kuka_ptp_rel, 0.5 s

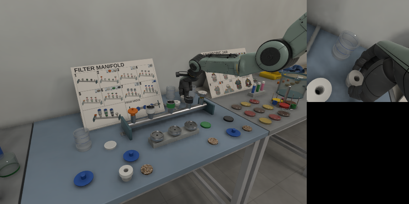R joints 20 31 50 -22 -50 38, 715 -275 40, 0 0 -100, 67 -75 0, 35, tips 19 28 148, 31 82 150, 8 82 149, -13 48 75. Torso joints 772. Camera 293 628 473, 53 -73 -43, -81 -58 0

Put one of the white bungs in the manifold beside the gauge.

PTP_REL {A1 -0.94, A2 -6.11, A3 21.90, A4 5.12, A5 -13.96, A6 -9.71}
GRIP(19.8)
SET_thumb({thumb_x 0.5, thumb_y 1.0, thumb_z -0.3})
SET_index({index_x -0.1, index_y -2.5, index_z -0.4})
SET_middle({middle_x 0.1, middle_y -1.1, middle_z -0.2})
SET_ring({ring_x 0.0, ring_y 0.5, ring_z -3.2})
